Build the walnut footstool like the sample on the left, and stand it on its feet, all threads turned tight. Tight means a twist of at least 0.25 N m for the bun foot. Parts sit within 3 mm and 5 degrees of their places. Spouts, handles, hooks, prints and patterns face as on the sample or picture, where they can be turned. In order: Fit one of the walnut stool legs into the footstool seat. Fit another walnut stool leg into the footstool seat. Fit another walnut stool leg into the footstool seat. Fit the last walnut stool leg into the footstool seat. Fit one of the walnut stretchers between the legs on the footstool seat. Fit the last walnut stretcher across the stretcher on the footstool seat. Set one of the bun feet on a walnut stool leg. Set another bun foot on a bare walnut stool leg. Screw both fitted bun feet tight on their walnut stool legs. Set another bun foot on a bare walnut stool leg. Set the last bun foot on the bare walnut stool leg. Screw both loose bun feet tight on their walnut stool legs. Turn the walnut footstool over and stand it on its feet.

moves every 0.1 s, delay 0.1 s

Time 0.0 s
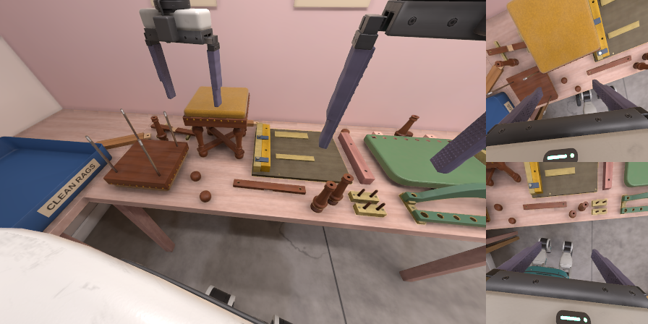C546 R542537289500600500594500467128e596483239 L463548352500600500594500467128e408494302

hold
R500498500 L500498500
R500492500e500492500 L500492500e500492500
R500485500e500484500 L500484500e500484500
R500479500e500479500 L500478500e500479500
R500474500e499478500 L500475500e501478500
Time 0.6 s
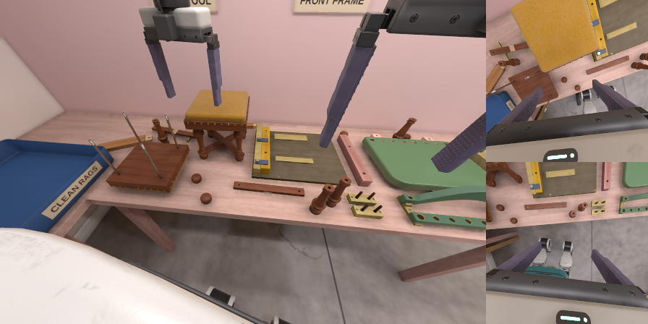C546 R542537289500600500594500467128e596484239 L463547352500600500594500467128e408495302

R500474500e499478500 L500475500e501478500
R500479500e500479500 L500479500e500479500
R500480500e500479500 L500480500e500479500
R500480500e500479500 L500479500e500479500
R500480500e500479500 L500479500e500479500
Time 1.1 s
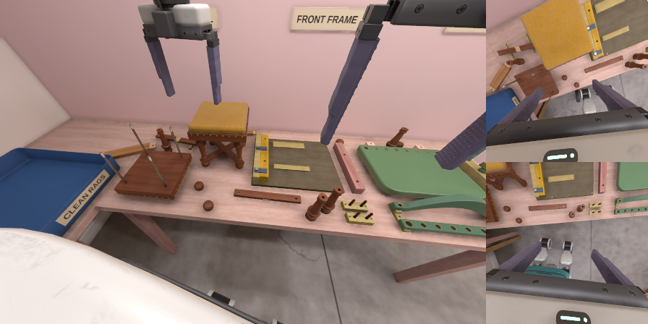C546 R542535289500600500594500467128e595484239 L463546352500600500594500467128e409495302

R500480500e500480500 L500480500e500479500
R500480500e500480500 L500481500e500480500
R500483500e501481500 L500483500e499481500
R500490500e502485500 L500490500e498485501
hold
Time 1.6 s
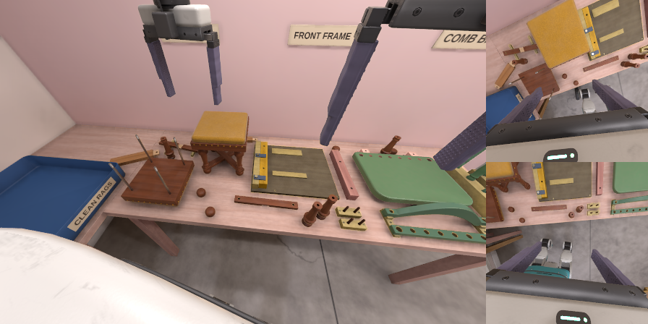C546 R542536289500600500594500467128e595484239 L463547352500600500594500467128e409495302

hold
R500499500
hold
hold
hold
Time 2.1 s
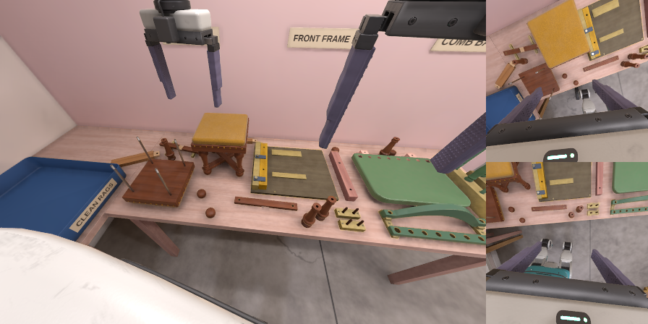C546 R542537289500600500594500467128e596483239 L463548352500600500594500467128e408494302

L502500499500500499500
L505501498499500498500
R500500500 L508503496498501496500
L513504494497501494500e499500500
L517505491496501492500e499499499
L521505488495501491500e498501500
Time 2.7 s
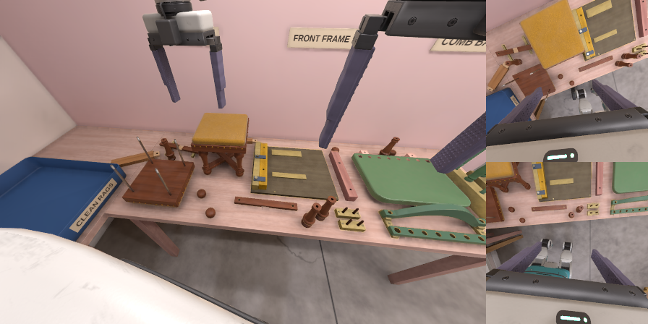C546 R542537289500600500594500467128e596483239 L467549350506600497594493466128e408495302

L524505486494501489500e497503500
L528504485493501486500e496503500
L531502483492500485500e495504500
L534499481491499484500e495504500
L536496481490497482500e495504500
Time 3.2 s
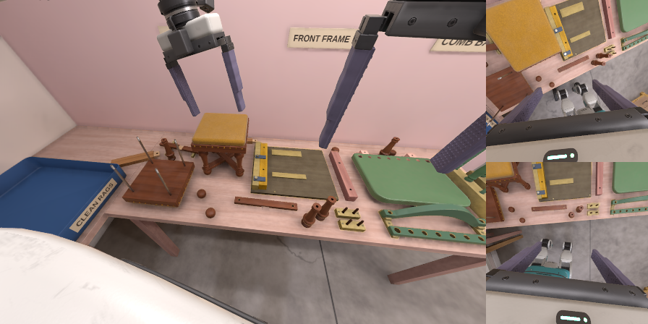C546 R542537289500600500594500467128e596483239 L481552342528595485589469467128e406496302

L538492481489496480500e494505500
L539487481488494479500e494506501
L539483484486492479500e494506500
L538478488485491478500e494506500
L536473493484489477500e492507500
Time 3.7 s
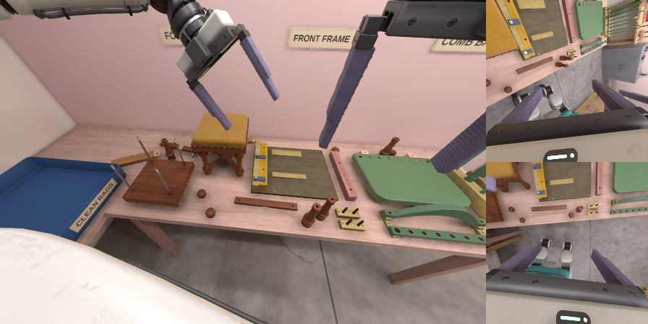C546 R542537289500600500594500467128e596483239 L504545332565570470570430490128e403499302

L533467499483486477500e490509500
L529463505482484477500e490510500
L524459513481483476500e488512499
L518458522480481477500e487514499
L510461531479479478500e487515499
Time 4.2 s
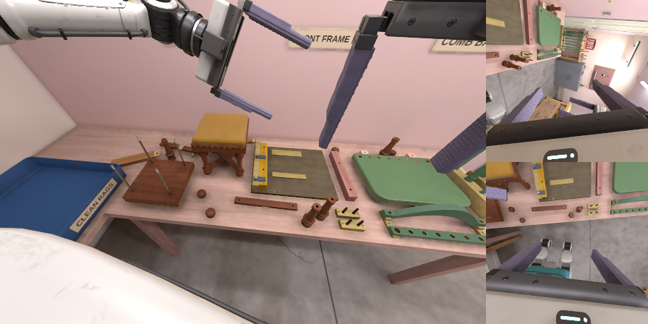C546 R542537289500600500594500467128e596483239 L519528333593529476535411528128e399503302

L501467537478478480500e486515498
L493477542476477483500e486516497
L487489545473477487500e486516496
L482503545471478490500e486516496
L478516542469479493500e486516495
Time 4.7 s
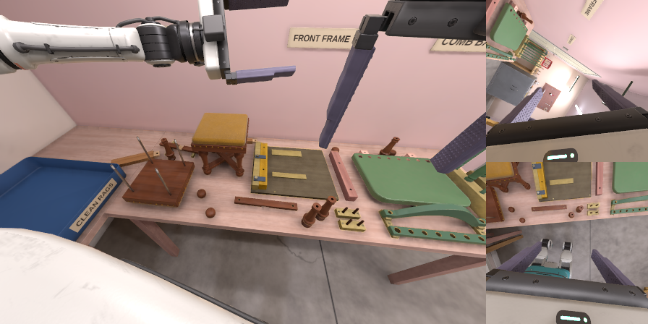C546 R542537289500600500594500467128e596483239 L519513354599493514485429569128e391511301

L475531536468480497500e486516494
L475541527467481500500e488515494
L478546517468484504500
L482544510471487509500
L485532508477488512500e499501500
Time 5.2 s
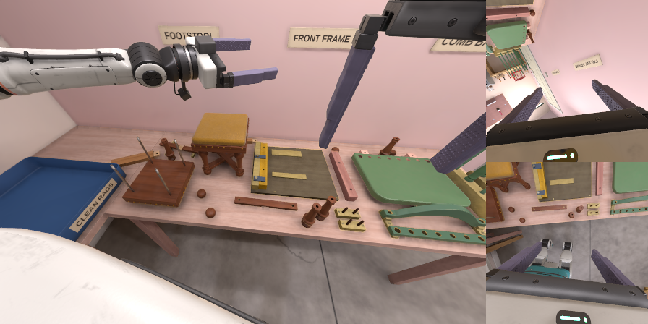C546 R542537289500600500594500467128e596483239 L506530371587510549454478586128e385519298

L487523505482490514500e504500504
L486520502484492515500e506498505
L484517499485492515500e507495505
L483516495485492515500e509494506
L481514492485493514500e509494506
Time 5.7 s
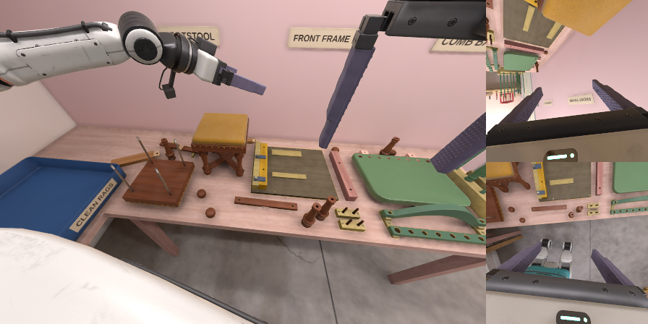C546 R542537289500600500594500467128e596483239 L498544373570548553441496581128e386518299

L480514491484492513500e511494507
L479514492483490512500e513493508
L479512493481488512500e516491509
L480510494480486511500e519489510
L481509495480483510500
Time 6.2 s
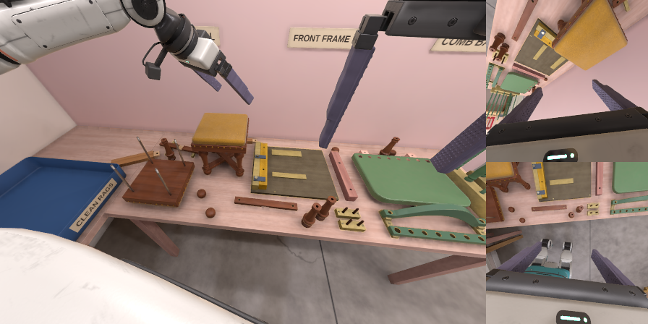C546 R542537289500600500594500467128e596483239 L487551368546578543428505569128e392515303

L481506494481482510500
L483502492482482510500
L485499491484483509500
L487497489486485508500
L488495488488487508500
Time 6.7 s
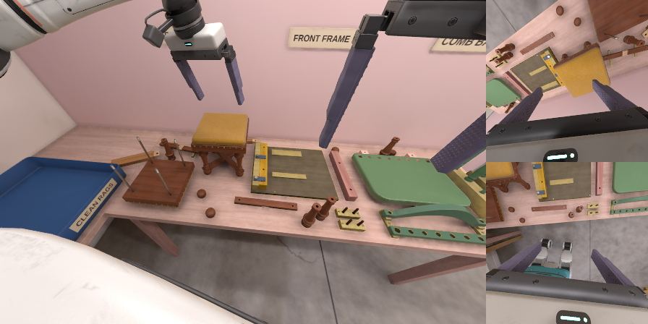C546 R542537289500600500594500467128e596483239 L478553364520595522409510539128e404508308

L490494488490488507500
L493493489491490506500
L494494490492491506500
L495495492494493505500
L496495493495495504500
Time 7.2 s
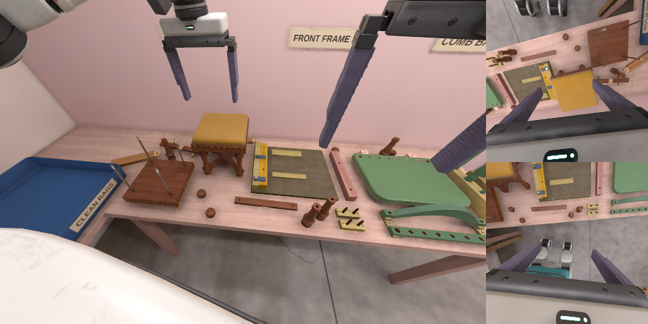C546 R542537289500600500594500467128e596483239 L473550358505600506401504517128e413504310

L497496495496496503500
L498497497
L499499499499499501500
hold
L500500500500500500500
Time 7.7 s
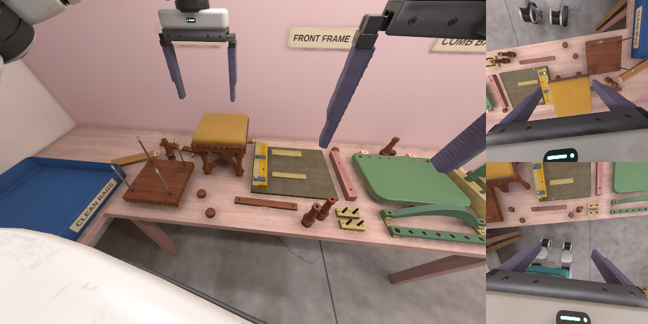C546 R542537289500600500594500467128e596483239 L471548356500600500401500510128e416502310

hold
R500500500500500500492
R502508503
R504521507500500500480
R506534511
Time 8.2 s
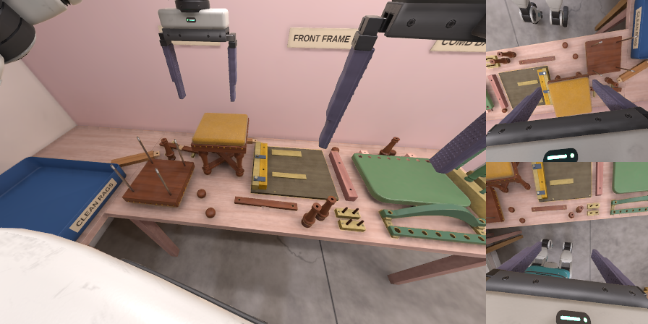C546 R542538290500600500594500467128e596484239 L471548356500600500401500510128e416502310

R508542515500500500479e508515509
R510546516e508516510
R510547516501501500488e508518511
R510548516e507519512
R509548517500500500487e505520513
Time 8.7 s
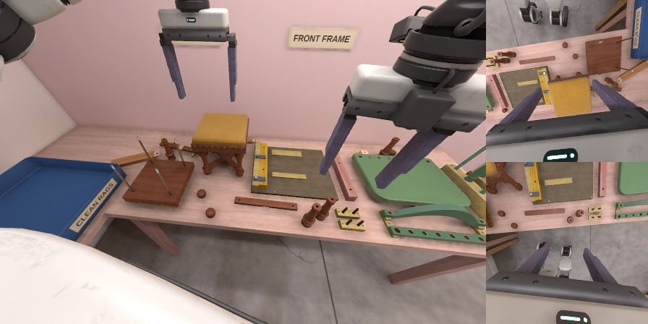C546 R546561297500600500594500467083e600492245 L471548356500600500401500510128e416502310

R509548517500500500500e503521514
R510548517501501500487e502521514
R510547516e502521513
R510547516501500500494e501523514
R508546514500500500500e499523514
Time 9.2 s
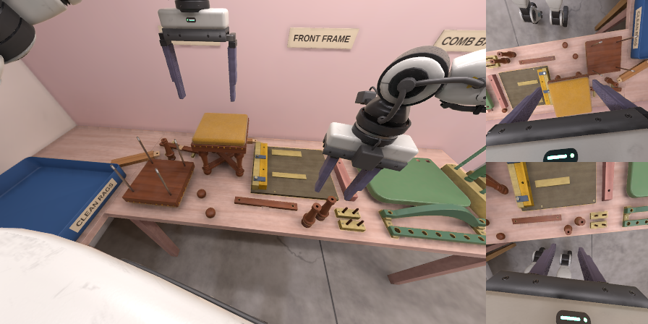C546 R552588306500600500594500466056e602504253 L471548356500600500401500510128e416502310

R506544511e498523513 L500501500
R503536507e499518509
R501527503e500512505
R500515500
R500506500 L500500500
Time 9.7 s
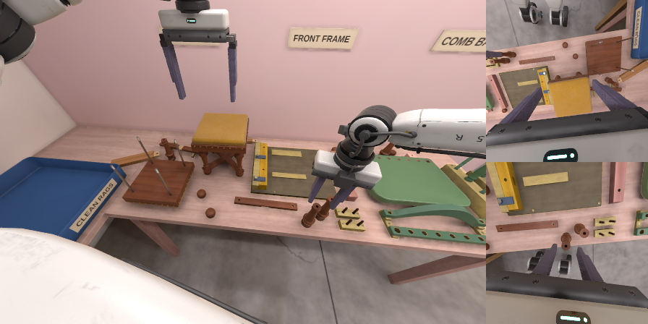C546 R554610311500600499594500466050e601515259 L471548356500600500401500510128e416502310

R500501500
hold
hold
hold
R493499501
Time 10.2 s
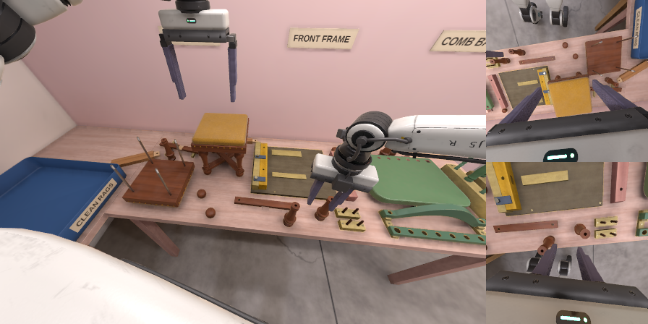C546 R554611311500600500594500466050e601516259 L471548356500600500401500510128e416502310

R486499502
R485500502
R489500502
R494499501
hold
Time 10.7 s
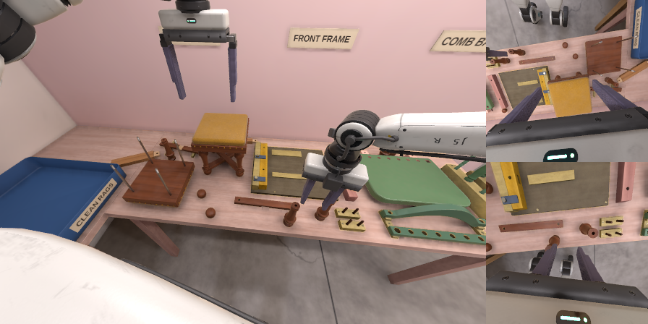C546 R549611312500600500594500466050e598516262 L471548356500600500401500510128e416502310

hold
hold
hold
R487499501
R475499502
R473499502
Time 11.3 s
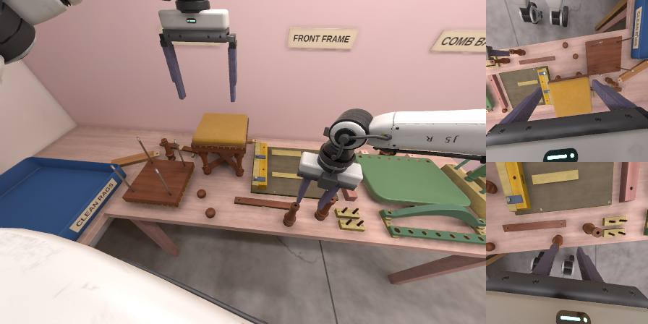C546 R544610313500600500594500466050e596516263 L471548356500600500401500510128e416502310

R479499501
R489499500
hold
R500500500
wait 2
R500514500e498503502
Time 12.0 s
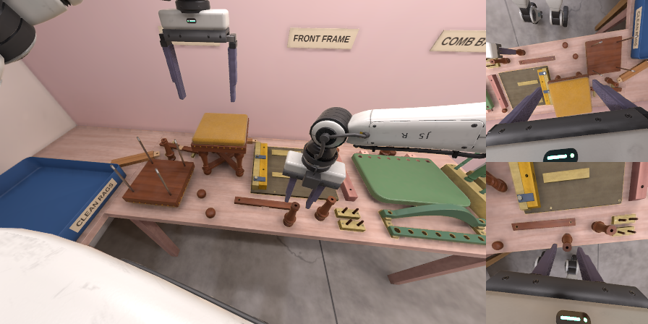C546 R537610313500600500594500466050e590516267 L471548356500600500401500510128e416502310

R501527500
R501530501
R500525501
R500520499
R500514500
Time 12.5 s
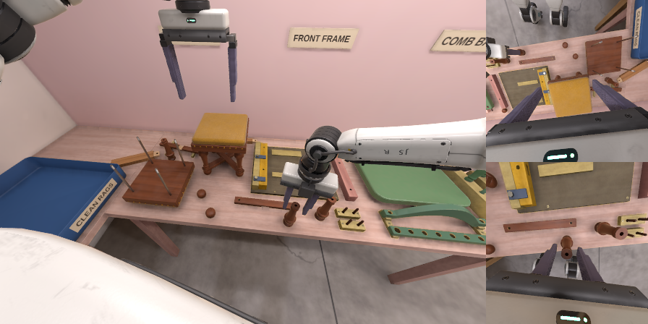C546 R537622313500600500594500466050e589521270 L471548356500600500401500510128e416502310

R500507500
R500502500
hold
R500500500500500500460
R500500500500500500460
R500500500500500500460
hold
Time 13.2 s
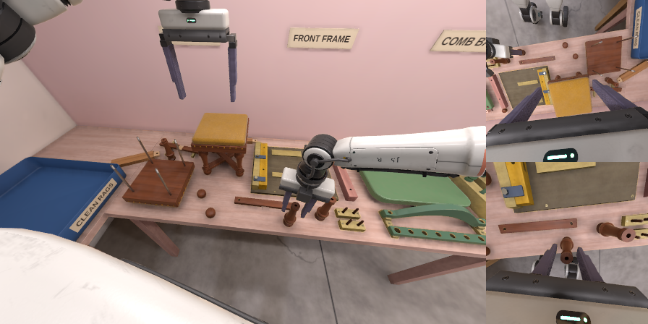C546 R537625313500600500594500466050e589523270 L471548356500600500401500510128e416502310

R500500500500500500460
R500500500500500500474
hold
hold
R500488503 L488504501500489500494
R501475506 L476508501500477500484
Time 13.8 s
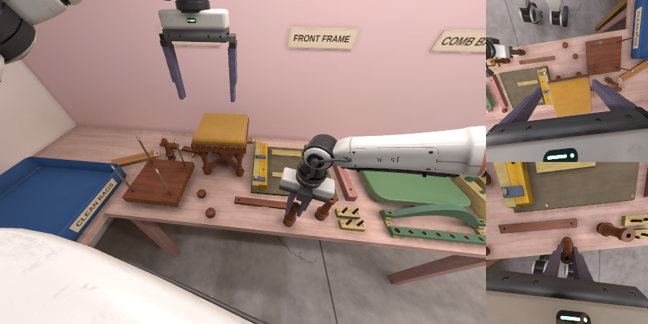C546 R537625313500600500594500466025e589523270 L471548356500600500401500510128e416502310

R502464508 L465511502500469500500
R503459509 L460513503501463500474
R503455510e499478494 L458515503500461500500
R503454511e498478494 L457515502500460500490
R503455511e497481495 L457514502500460500500
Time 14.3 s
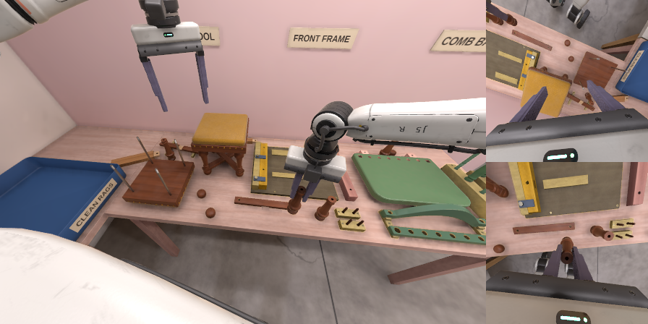C546 R539606317500600500594500466025e589514267 L453555357500600500412500453102e401507306

R503455510e496483495 L457514502500460500491
R503455510e495483495 L457515503500460500500
R503456511 L457514503500460500490
R502459510 L457514503500460500500
R503465508 L457515503499460500490e483509487
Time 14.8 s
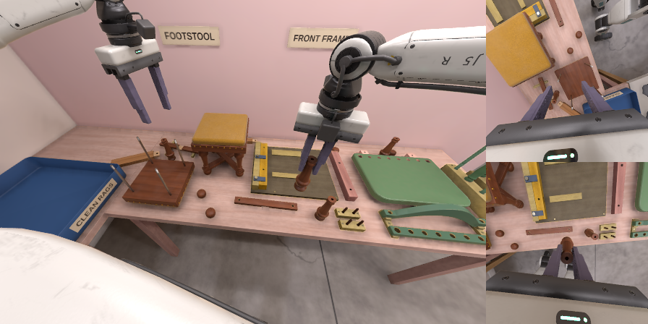C546 R540581323500600500594500466025e587505265 L429563358501600501470501405073e387513298

R502473506 L457515503499460501500
R501481505 L458514503500460501492
R500490503 L460514502500463501500
L464512502500467500496
R501500500 L472509502500474500500
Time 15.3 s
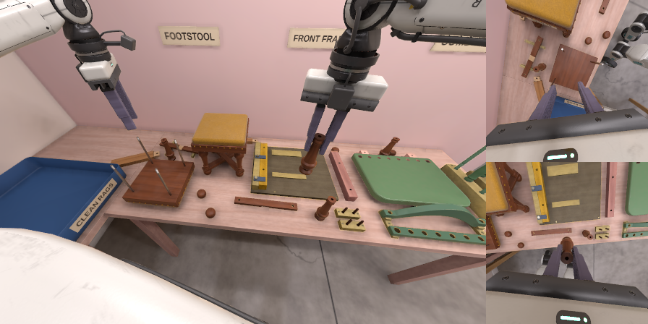C546 R541568326500600500594500466025e584501265 L406571360500600500543500410055e379520291

L481507501500482501500
L491503500500491501500
L497501500500497500500
hold
hold
